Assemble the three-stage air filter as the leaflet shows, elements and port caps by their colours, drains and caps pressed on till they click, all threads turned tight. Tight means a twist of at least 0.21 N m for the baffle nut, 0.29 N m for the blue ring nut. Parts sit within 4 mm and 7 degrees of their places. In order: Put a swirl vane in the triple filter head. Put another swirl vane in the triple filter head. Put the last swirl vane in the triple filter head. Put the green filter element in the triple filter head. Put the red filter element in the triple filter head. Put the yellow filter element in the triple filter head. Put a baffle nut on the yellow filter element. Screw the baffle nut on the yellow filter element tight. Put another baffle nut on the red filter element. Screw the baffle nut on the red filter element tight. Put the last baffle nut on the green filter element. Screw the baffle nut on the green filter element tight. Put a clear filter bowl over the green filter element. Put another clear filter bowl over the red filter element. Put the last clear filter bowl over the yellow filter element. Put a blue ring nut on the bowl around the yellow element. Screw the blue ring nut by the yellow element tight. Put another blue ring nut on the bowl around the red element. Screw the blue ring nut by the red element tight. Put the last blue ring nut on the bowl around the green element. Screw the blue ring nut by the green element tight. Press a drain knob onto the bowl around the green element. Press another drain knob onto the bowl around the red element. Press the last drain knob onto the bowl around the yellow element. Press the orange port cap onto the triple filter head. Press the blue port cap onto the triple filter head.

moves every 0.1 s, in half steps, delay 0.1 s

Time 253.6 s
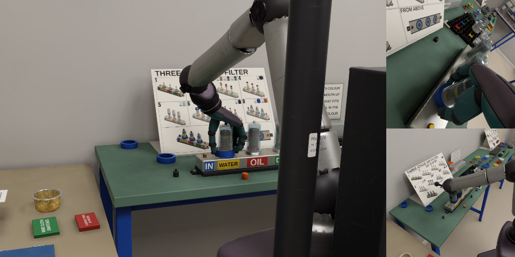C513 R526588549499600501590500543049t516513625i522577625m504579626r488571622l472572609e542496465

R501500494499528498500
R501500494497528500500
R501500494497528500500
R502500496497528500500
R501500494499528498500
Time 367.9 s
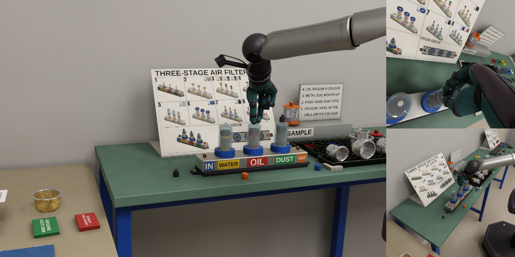C513 R548567554500600501532499595005t516537623i525557625m504556624r490543556l478542551e614499479

R503490500
R503490500
hold
Rt502518493i497492497m501492496r500501499
Rt502520492i497491496m501491495
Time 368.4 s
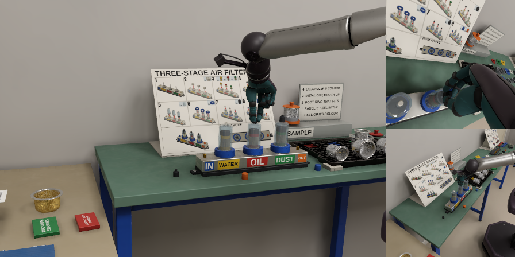C513 R548567554501600500532500595006t516536624i525558625m506557625r490544556l478542551e614499479

Rt502523491i497489496m501490495
Rt503525489i497487495m500488494
R503498498
Rt502525489
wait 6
Rt502523490
R503496500500496500500t501512496i498494498m500494497
R504494502500494500500t500499500i500501500m500501500
R504492502501494502500t500498500i500502500m500503500
Rt500496500i500504500m500505500
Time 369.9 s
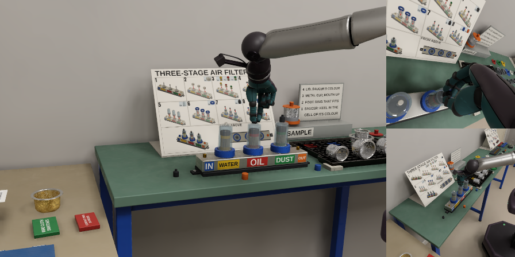C513 R548567554501600500530500595008t516535624i525559625m505558625r490544556l478542551e615499479

Rt500493500i500507500m500508500r500498502l500499502
Rt499493500i499507500m501507500r500499504l500499503
Ri499504500r500498507l501498506
Rt500498500l500499504
R503496498r500500504
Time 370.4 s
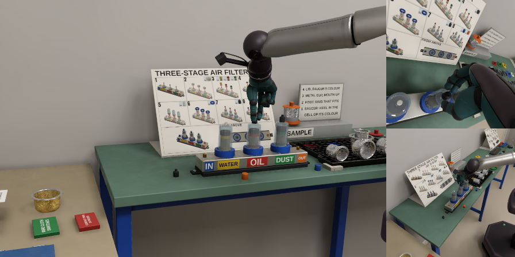C513 R548566555500600501529499596024t515527624i524566625m506566625r490542561l478540555e615498479

R503482498r500500502l500500502
R496466495498498501500r500500502
R472456486498486501500
R440456475500472500500i500501500r500500502l501499502
R404476461500460500500r500499501l500500501
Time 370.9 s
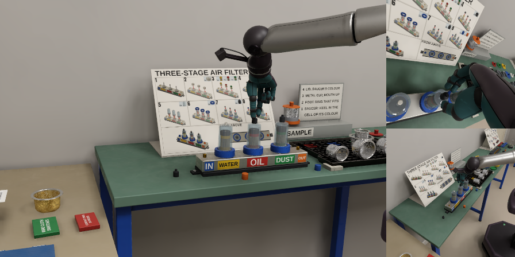C513 R545561554500600500525500597024t515527624i524566625m506566625r490541564l478540558e616498479

R376498451500452500500m500501500l500500501
R362520445500450500500r500499501l500500501
R355536443500450500500t500499500
R356548442500448500500
R360560444500448503500i500501500
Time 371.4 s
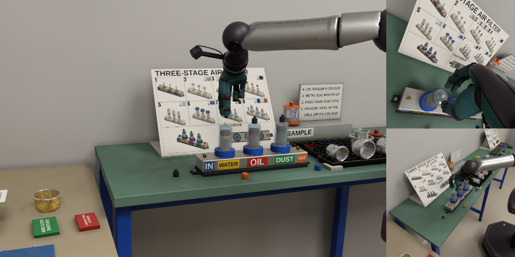C513 R520563544501600500493500600025t515527624i524567625m506567625r490540566l478539560e604506480

R368578448500446503500
R382594452500446503500
R408608463500460503500
R435612472
R462596484500490503500
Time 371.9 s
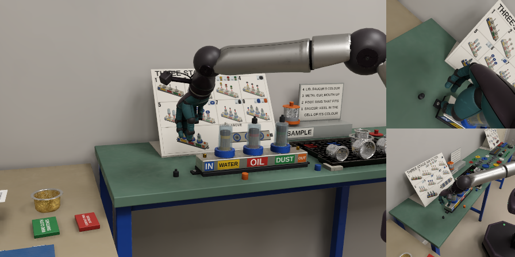C513 R495580535501600500461500592027t515526624i524568625m506567625r490540566l478539560e592518483

R483574491
R495544496
hold
hold
hold
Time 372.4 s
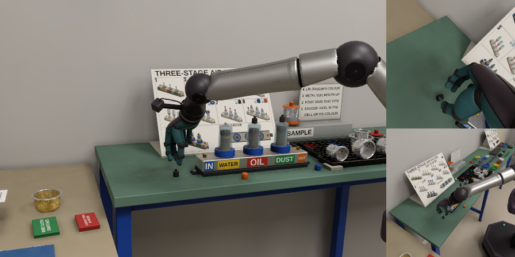C513 R492592534500600500458500591027t515526624i524568625m506567625r490540566l478539560e589521483

hold
R504508499
R504520499t500504500i500498500m500498500r500500499l500500499
R504534499t500502500i500497500r499500500l501500500
R503540500t500504499r500500499l500500499
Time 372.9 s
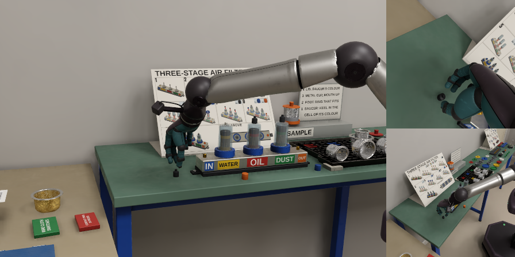C513 R492595534500600500458500591023t515528624i524567625m506566625r490540566l479539559e588522482

R503536500t500501500i500498500m500499500r500500501l501500500
R503528500t500503499i500498499m500498499r500500499
R504518499500502500500t500501501i500496500m500496500r500500501
R503508498500504500500t500502501i500496500
R502502499500506500500m501497501
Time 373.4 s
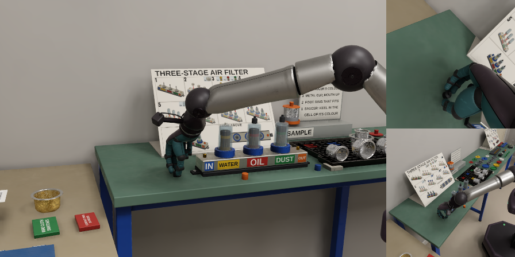C513 R492601534500600500459500591016t515531624i524562625m506562625r490540566l479539559e587524482

R502498499500506500500t500504500i500496500m501496500
Rt500505500i500496500m500495500
R503498498500504500500i500496500m500495500
Rt499500500m499500500
R502498499t500507498i499497499m500498499r500500499
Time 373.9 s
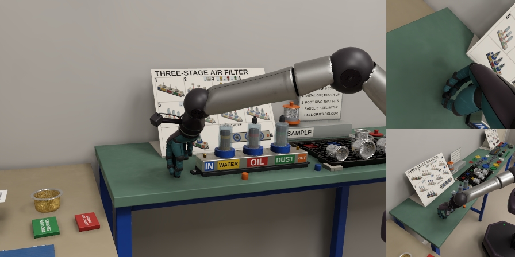C513 R492601534500600500462500593010t515533625i524558626m506558626r490540567l479539559e586525482

Rt501514495i499495498m500495497r500500497l500500498
Rt502518493i498493497m500492496
R503496500r500500497l500500497
R504484499t502516495i498491497m499491496r500500497
R508466501r500500497l501501497
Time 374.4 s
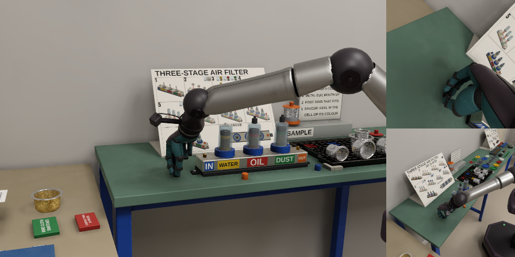C513 R492600534500600500462500593007t515536624i523558625m506558625r490540563l479539557e586525482

R519438505500512500500r500500497
R534414511500524500500
R556394520501538502500r500500497l500500498
R574384527500546500500
R588380533500550500500
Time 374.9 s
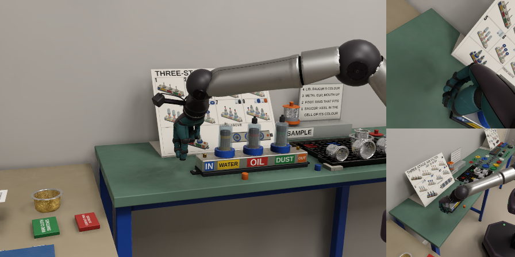C513 R499584537500600500478500598007t516536624i523558625m506558625r491540559l479540553e591518481

R598382535500550500500r500501498l500501498
R606386539500550500500
R607394541502552499500
R598416538500556497500t500516495r499501499l500501499
R582444530500554497500
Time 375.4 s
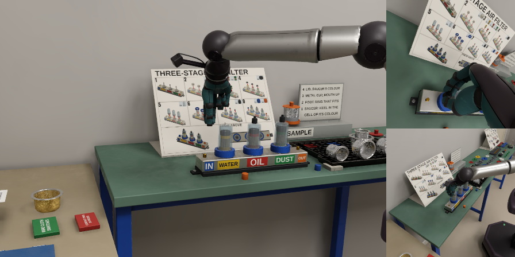C513 R518563544499600500513500599007t516536624i523558625m506558625r490541557l479541551e599510480

R559480520499540498500
R538504513500524500500t501516494r500502499
R523512507
hold
hold
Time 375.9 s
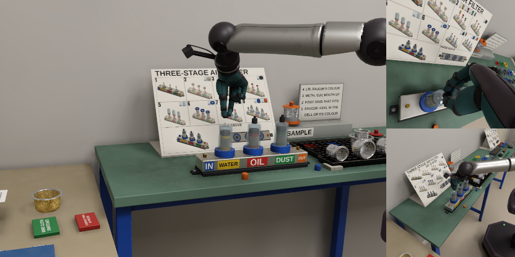C513 R526562547500600500531500595007t515536624i523558625m506558625r490543556l478542551e600509480

hold
hold
R503508500t502523490i498488495m500489495
R503516500t502526489i498486494m499487494
R503522500t502527488i497485494
R503522500m499486493
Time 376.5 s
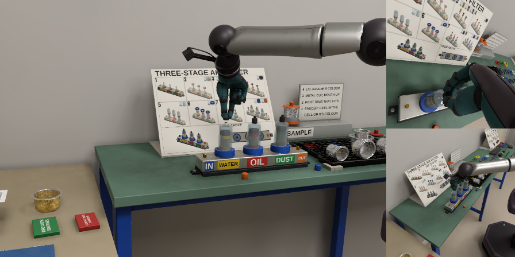C513 R526564547500600500531500595005t515537624i524556625m505558625r490543556l478542551e600509480

R503522500i497487495m500485493
R503520500t502525489
R504522499
R504522499
R504528499
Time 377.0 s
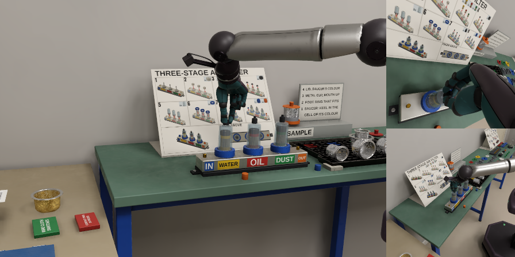C513 R526567548499600501531500595004t515537624i525555625m504557625r490543556l478542551e600510480

R504532499
Rt503526489m501487494
hold
R503518500
R503508500
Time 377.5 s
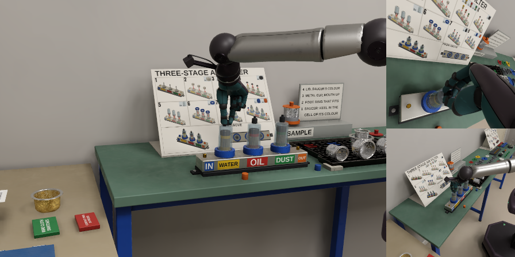C513 R526567547499600501531499595004t516537624i525555625m504557625r490543556l478542551e600510480

R503498500
R503490500
R503490500
hold
hold
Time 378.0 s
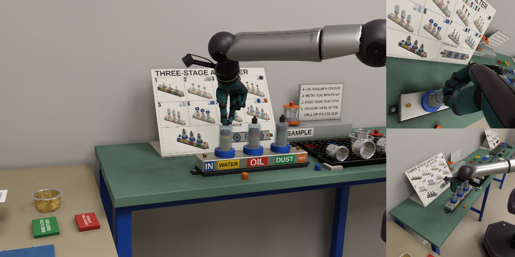C513 R526567547500600500531500595004t516538624i525555625m504558626r490543556l478542551e599510480

R504492502500500500500
hold
hold
R504498499
hold
hold
Ri496489495m501486492
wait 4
Rt502524489
R503494500500496500500t501512496i498494498m501493497
R503492500500494500500t500499500i500501500m500501500
Rt500498500i500503500m500502500
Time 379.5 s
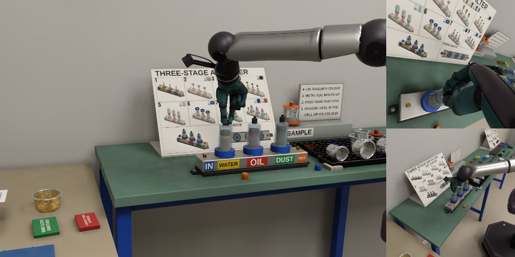C513 R526567547500600500530500595006t516536624i525556625m505558626r490543556l478542551e600510480

Rt500496500i500505500m499504500
Rt500492500i500509500m500508500r500498502l500499502
Rt499492500i499508500m501507500r500499504l500499503
Rt499494500i499505500r500497505l501497504
Rt500498500m502501499r500499506l501498505
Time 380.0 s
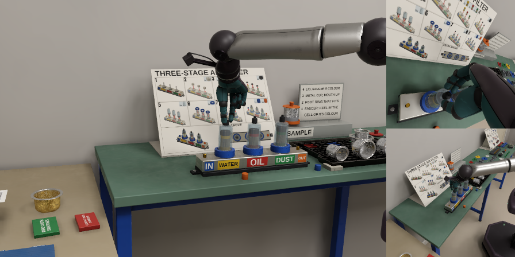C513 R526566548500600500529500596024t515527624i524566625m505567626r490541559l478540553e600509480

R504496499l500500504
R504480499t500501500m501500500r500500504l500500503
R505464496500502500500t499500500
R513452485500512500500t499500500r500500502l500500502
R525456470500526500500t500498500i500502500m500501500r500500502l500500502
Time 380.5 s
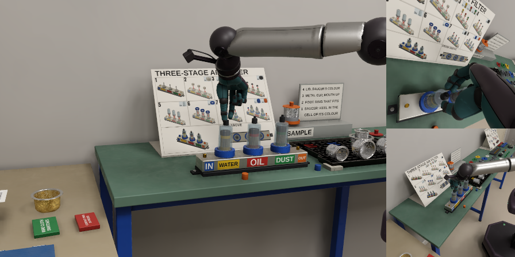C513 R527562547500600500530500595025t515527624i524566625m506567625r490540565l478539558e601509480

R542494447500546500500
R556540429500562500500m500502500
R561586425500566500500
R554616433500558500500
R542630450500540500500
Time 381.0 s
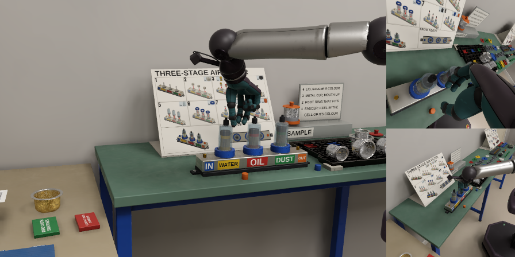C513 R535570535499600500562500578028t515525624i524568625m506569625r490540566l478539560e601509474

R530632467
R518610481
R511584491
R506550495
hold
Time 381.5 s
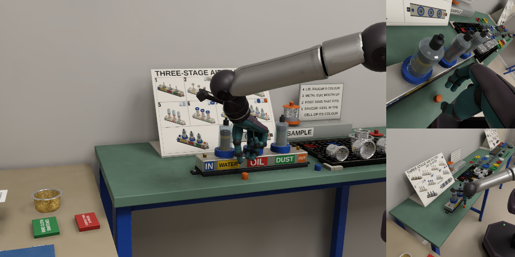C513 R539591531500600500569500572028t515525624i524568625m506569625r490540566l478539560e597512471

hold
hold
hold
R503508500t500501500i500501500m500499500
R503520500
R503534500t500505499i500498500m500497499r500500499l501500499
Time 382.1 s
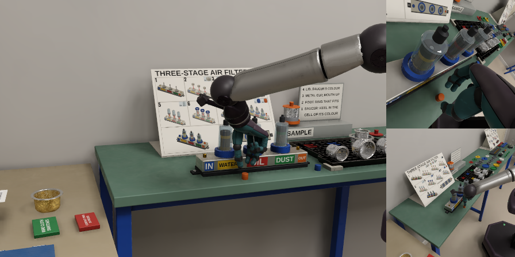C513 R539593531500600500569500572028t515525624i524569625m506568625r490540566l478539560e597513471

R502540499t500502500i500497500m500497500r499500500l501500500
R502538499t500504499i500499500m500498499r500500499
R502530499t500502500i500497500m500496500r500500501
R503518500500502500500t500503500i500496500m500495500
R503508500500504500500
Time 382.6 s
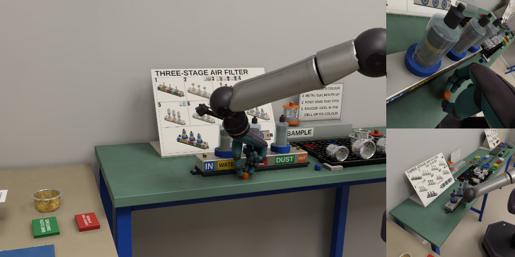C513 R539600531500600500569500572020t515530624i524566625m506564625r490540566l479539560e595515471

R502502499500506500500t500502500i500496500m500496500
R502498499500508500500t500503500i500496500m500495500r500500499
Ri500496500
Rt500498500i500496500m500501500
Ri500495500m500501500
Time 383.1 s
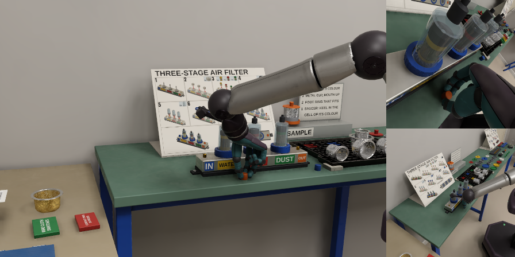C513 R539601531500600500572500569013t515532624i524560625m506559626r490540566l479539560e594516471

Rt500501500i499500500m500498500
Rt500509499i499498499m500495499r500500499l500500499
Rt501512498i499498499m500494498r500500497l500500497
R504496499i500496498
R508484501t501510497i499495498m499494497r500500497
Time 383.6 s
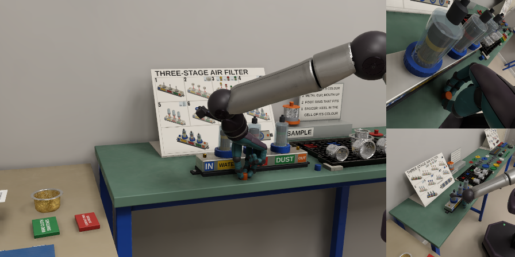C513 R539601531500600500572500569011t515532625i523559625m507558626r490540564l479539558e594516472

R520472503t501511496r500500497l501501498
R553468507t501513496i499494498m499492497l501501498
R588470513500496500500r500500497l501501498
R607474521500480500500i499493498r500500497l500500498
R612474527500460500500t501514496l500500498
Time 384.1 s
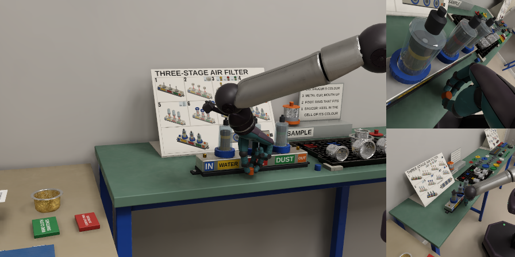C513 R547596532500600500572500570010t515533624i524558625m506557626r490540560l479540555e602508471

R611470533500440500500t501516495i498492498m500492496r500501497l500500498
R611466538500428500500t501517494l500501498
R614458546500420500500i499492497m500491496
R615454550500418500500r499501499l500501499
R610454554502418499500r499501499l500501499
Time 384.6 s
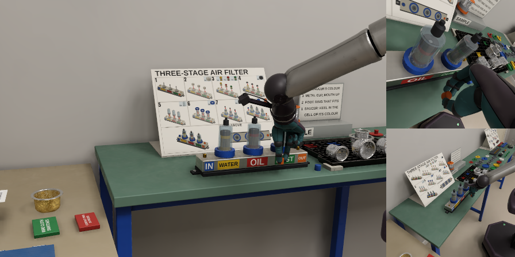C513 R569589540500600500536501593009t515533624i524558625m506557626r490541557l479541552e631492473

R598458555502418499500
R580464557502418499500
R559470563500424500500r500502499
R527480580501446502500
R499492594503468500500
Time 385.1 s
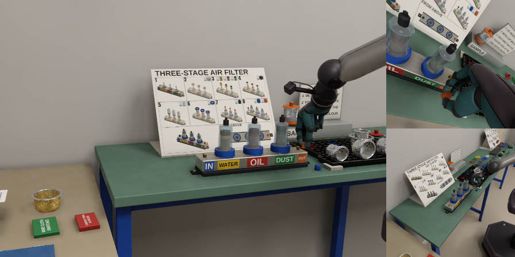C513 R586582552500600499481501598009t515533624i524558625m507557626r490542556l478542551e655488478

R483506586
R483518563
R490516536
R498510517
hold
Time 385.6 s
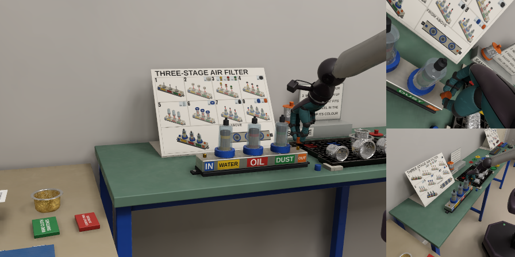C513 R584584565501600500472500596009t515533624i524558625m507557626r490543555l478542551e643489479

hold
hold
hold
R503504500504502499500
R504508502509502498500
R504510502512500499500
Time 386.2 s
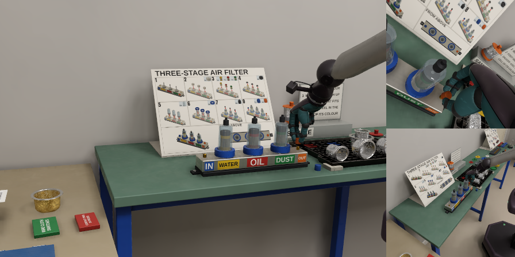C513 R584584566501600501472499596009t515533624i524558625m507557626r490543555l478542551e642489479

R503510500
R503512500
R502512499
R502512499
R502512499
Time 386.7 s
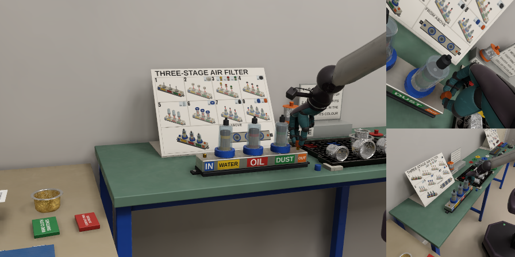C513 R584587566501600506472495596009t515533624i524558625m507557626r490543555l478542551e640490479

R503510500
hold
hold
hold
hold
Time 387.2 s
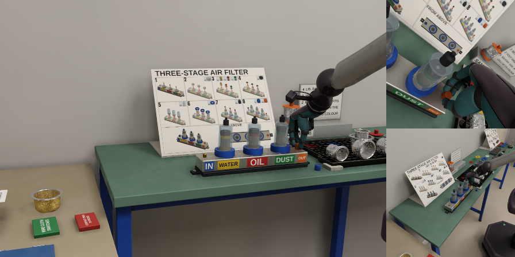C513 R584589566501600506472495596009t515533624i524558625m507557626r490543555l478542551e639490479

R503504498t501519493i498491496m499489494
R503510498t502524491i497489496m499487493
R502516499
R503518500
R502518499
hold
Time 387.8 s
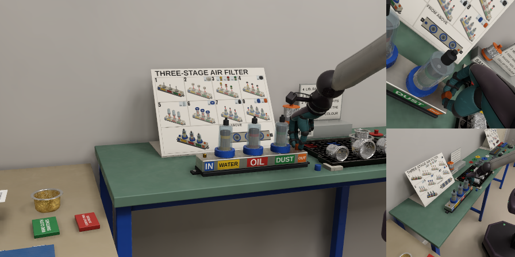C513 R584590566501600506472494596009t515533624i523557625m507557625r490543555l478542551e637490479

R504510499
R504502499
R504496499
R504492499
R504492499
hold
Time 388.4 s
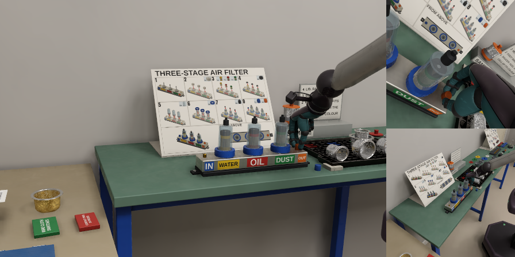C513 R584589566501600506472495596009t515534624i524558625m507557625r490543555l478542551e639490479

hold
hold
R504498499
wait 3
R502496499500498500500t501515495i499493497m498492496
R503494500500494500500t500503499i500499499m500499499
Rt500498500i500502500m500502500
R503494500t500496500i500504500m501504500
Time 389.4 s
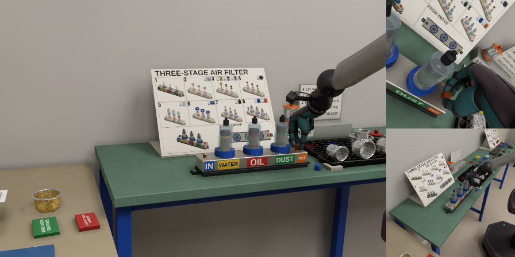C513 R584589566501600506470495595012t516532624i524559625m507558625r490543555l478542551e639490479

Rt500493500i500508500m501510500r500499501l500499501
Rt500492500i500508500m500510500r500499502l500500503
Rt500496500i500505500m499506500r500498506l500499504
Rr500499504l501497504
Rt500502500r500499507l501498505
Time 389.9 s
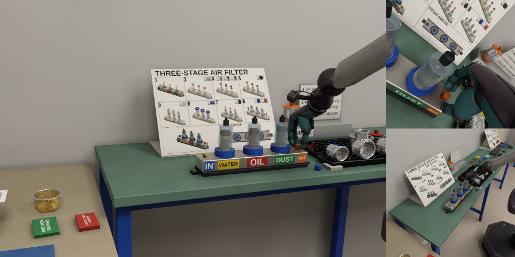C513 R584588566501600506470495595028t515525624i524567625m507568625r490541560l478541555e640490479

Rl500500503
R503490498r500499505l500500503
R503472498r500500502
R506444495500498500500
R513412487l501500501
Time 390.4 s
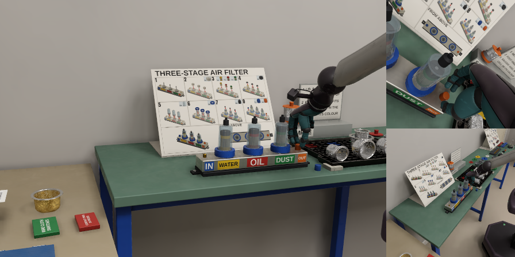C513 R584585566501600506469495595026t515526624i524567625m507567625r490540566l478539559e643489479

R516410485500484500500
R516436485497462500500
R513466490496444498500
R508486494496434498500
R506492495499432498500
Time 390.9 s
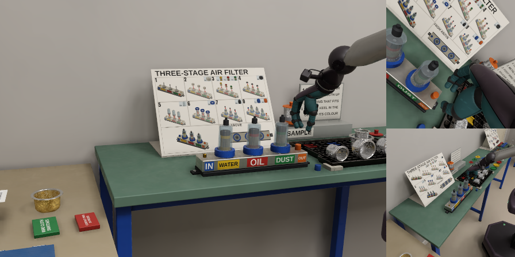C513 R586574564501600504447497585026t515526624i524567625m507567625r490541566l479539560e656488478

R509496495499432498500
R509496495497430500500
R509498493497426500500t500499500
R510498490497420502500
R510500487497416502500
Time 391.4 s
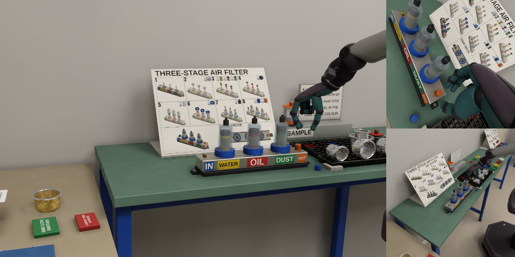C513 R588574562501600502413500550026t515526624i524567625m507567625r490541566l479539560e653488479

R512500486497412502500
R512502486498412501500i500501500m500501500
R515502486498412501500e431514545
R516504485497412500500
R516504485497412500500
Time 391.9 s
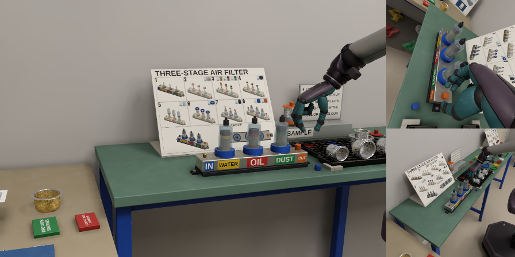C513 R590574559500600501400500492028t515526624i524568625m507568625r490541566l479539560e641490487

R517504482497412500500
R517504482498412501500
R517504482498412501500
R516504485498412501500
R513504487499412498500t500499500e457526543
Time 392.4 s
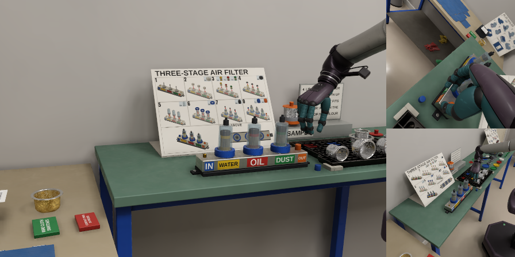C513 R593575556500600501423500436028t515526624i524568625m507568625r490541566l479539560e632494497

R511504489499414498500e459526539
R510504490499414498500e460524533
R508506491499414498500e466522529
R511520491500422500500e470520523
R513556487500446500500
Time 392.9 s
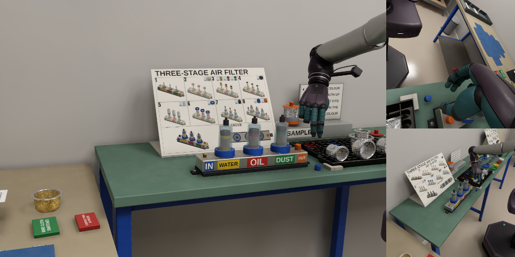C513 R594577554500600501472501404029t515525624i524568625m507568625r490541566l479539560e625498503

R516586485
R513590487
R509572493
R505544496
hold
